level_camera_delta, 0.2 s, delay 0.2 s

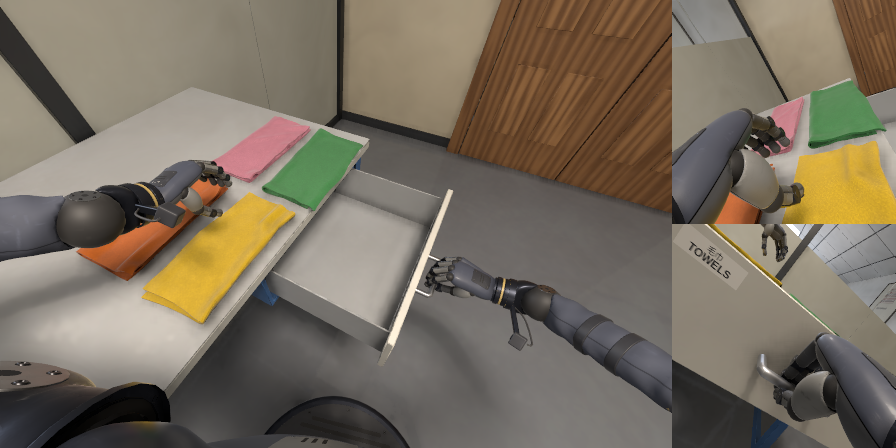R 234 612 319, -56 77 31, -67 -64 36, 0, tips 13 41 123, 17 50 124, 5 47 123, -13 50 121, -29 57 109. L -234 384 395, 29 87 40, -13 45 -89, 47, tips 15 -16 125, 21 -78 125, 4 -78 125, -13 -79 121, -28 -81 109. Base. Head 12 50. Camera 1279, 0 77 64, 100 0 0

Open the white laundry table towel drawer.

R500499498499501500500t505523490i503488495m500496498r501497498l503495498 L500505472488509511509t500505500i500495500m500494500r500495500l500495500 B500500500
